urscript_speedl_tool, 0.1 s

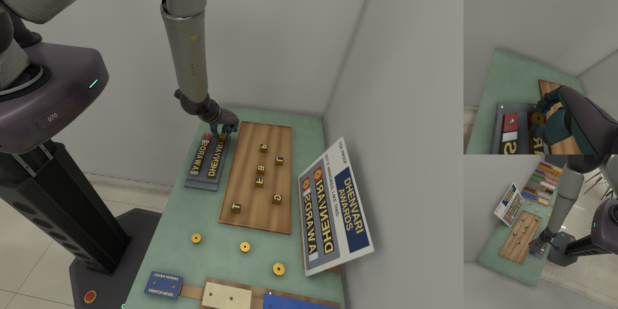R -27 559 611, -1 100 0, 66 0 76, 19, tips 15 29 124, 24 63 125, 6 64 125, -9 40 63, -21 39 56. Base. Camera 610, 1 73 68, 100 -1 0

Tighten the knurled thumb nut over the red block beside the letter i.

speedl(in_tool([0.003, 0.004, 0.002, 0.01, 0.00, 1.73]), a=5)
rq_move(244)
set_thumb([-0.001, 0.011, -0.006])
set_index([0.000, -0.011, -0.002])
set_middle([0.000, 0.000, 0.000])
set_ring([0.000, -0.001, -0.014])
set_little([0.000, 0.000, 0.000])
set_base([0.000, 0.000, 0.00])
